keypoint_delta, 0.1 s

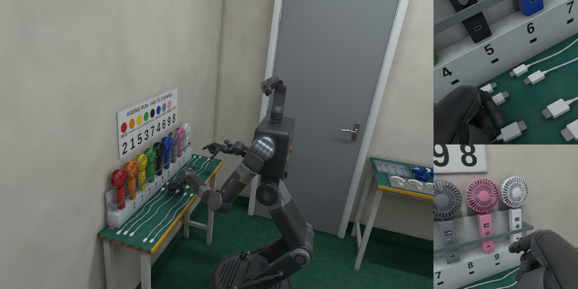R -4 867 1924, -74 66 -10, -41 -34 85, 72, tips 15 -12 123, 15 106 124, 6 44 74, -10 40 66, -21 39 60. L -174 1026 1672, 11 96 25, 93 0 -38, 12, tips 17 -28 106, 17 -66 108, 6 -43 74, -10 -40 66, -21 -39 59. Base. Camera 1023, 3 38 92, 100 -7 0

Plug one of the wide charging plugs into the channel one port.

R500500500498499504502501496t500500500i500500500m500500500r500500500l500500500 L501502503505501499496501502t500500500i499500500m500500500l501500500 B500500500
